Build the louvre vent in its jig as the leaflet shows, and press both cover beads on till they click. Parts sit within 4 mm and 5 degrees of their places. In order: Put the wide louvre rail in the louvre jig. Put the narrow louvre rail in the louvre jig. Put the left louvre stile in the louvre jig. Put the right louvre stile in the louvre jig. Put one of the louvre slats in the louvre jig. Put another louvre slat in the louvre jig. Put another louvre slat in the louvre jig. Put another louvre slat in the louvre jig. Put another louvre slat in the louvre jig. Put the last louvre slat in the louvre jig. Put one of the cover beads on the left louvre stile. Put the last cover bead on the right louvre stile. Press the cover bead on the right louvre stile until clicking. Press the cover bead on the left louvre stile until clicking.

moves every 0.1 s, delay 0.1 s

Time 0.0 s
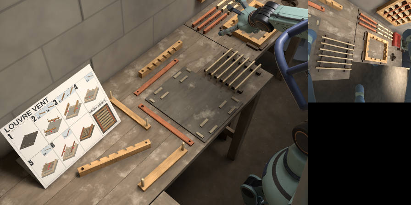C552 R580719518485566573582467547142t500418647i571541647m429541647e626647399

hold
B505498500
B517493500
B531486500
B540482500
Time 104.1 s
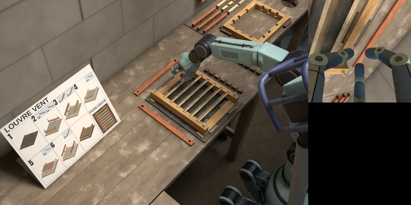C552 R523790520465589530434454560023t500481646i517509646m483509646e607711449

B545504500
B537504500
B522502500
hold
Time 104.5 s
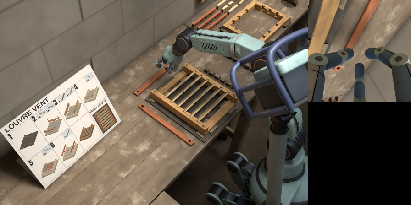C552 R508791530465589529434455560023t500481646i517509646m483509646e595711457

hold
hold
hold
hold
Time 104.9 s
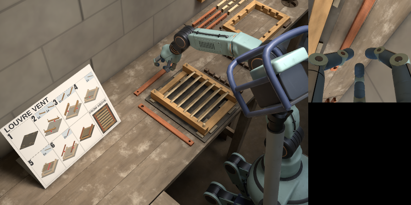C552 R508790531465589529434454560023t500481646i517509646m483509646e594711458

hold
R494500506498500497500t500495500i504503500m495503500
R487502512495500494500t500483500i514509500m486509500
R483512516490500488500
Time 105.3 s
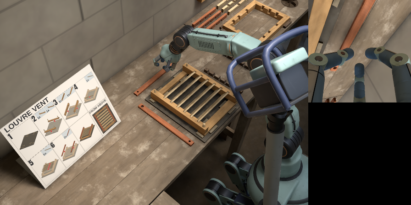C552 R507790532467590528433456560025t500479646i518510646m482510646e592712460

R483522516486500483500t500490500
R487531512485500482500i504502500m496502500
R493534507485499483500
R498528502490499488500
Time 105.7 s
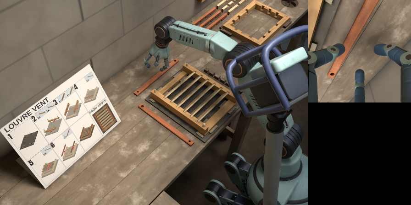C552 R500801537491599508426488566055t500464647i531518646m469518646e570736478

R499521501495500494500
R500509500498500498500
R500503500
hold
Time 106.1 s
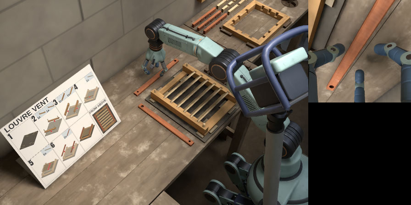C552 R500808538501600500425500566056t500464647i531518646m469518646e567742481

hold
R501504500500501500500
R502509500
R501512500
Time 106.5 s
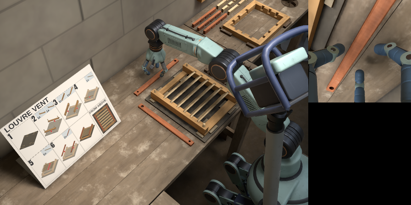C552 R501810538501600500426500567056t500464647i531518646m469518646e567742481

R500512500
R500511500
R500509500
hold
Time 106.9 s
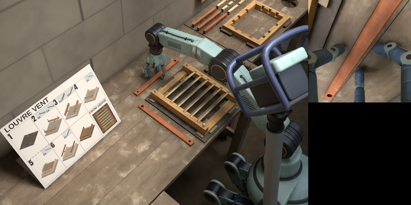C552 R501815538501600500426501567056t500464647i531518646m469518646e567743481

hold
R500500500
hold
Rt500506500i495497500m505497500
Rt500512500i490494500m510494500
Rt500512500i490494500m510494500
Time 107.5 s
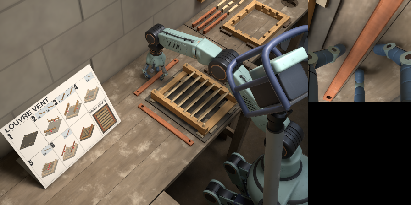C552 R501815538500600500426500567050t500467647i528516646m471517646e567743482

Rt500512500i490494500m510494500
Rt500501499i499499499m501499499
Rt500503498i496497498m504497498
R500499500i497497498
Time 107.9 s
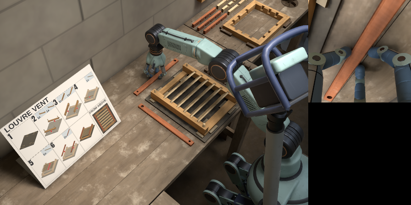C552 R501815538500600500426500567033t500475647i520513646m479513646e567743482

R500490500500502501500t500506498i496496498m504496498
R501478499501504502500i497497499m503497499
R503466497505509507500t500506498i498497499m502497499
R505458494509514512500
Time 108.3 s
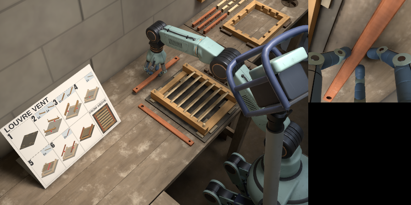C552 R501807537495600503431495572030t500476646i519512646m481512646e570736479

R508456490511516516500
R510460487511517519500
R514465482508519519500i499496499m501496499
R518469476504520518500
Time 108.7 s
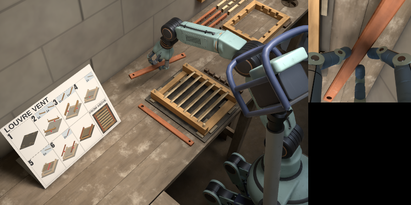C552 R504791533475595521453470583030t500476646i519512646m481512646e583720467

R522475470498522514500
R525482465493524510500
R526490462490525508500
R527496461488525506500
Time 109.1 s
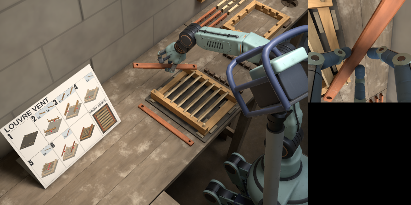C552 R514781520465589528491467594030t500476646i519512646m481512646e601707452

R527499460487524505500
R525500460486524504500
R521500460484523499500
R515500461483522494500
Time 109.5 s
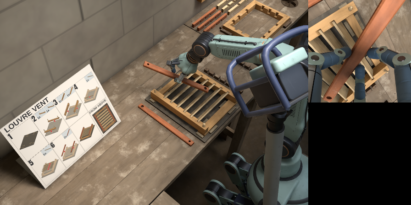C552 R525780502468592523529486595030t500476646i519512646m481512646e615702441

R506500461482520490500
R499502460482519487500
R492514465485518486500
R489525471488516487500
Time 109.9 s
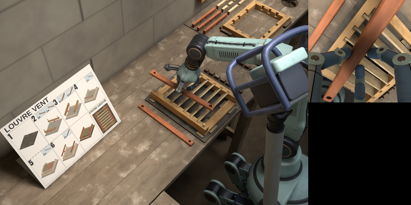C552 R528781484487599506556502583030t500476646i519512646m481512646e615703443

R491527483492511492500
R497522494496507496500
R500512499
R500504500
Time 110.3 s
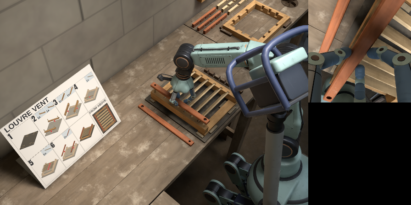C552 R526792478499600498568502573030t500476646i519512646m481512646e604705447

Ri500496499m500496499
hold
R500501500
R499504500501500499500
R499508499502500499500
R500509500
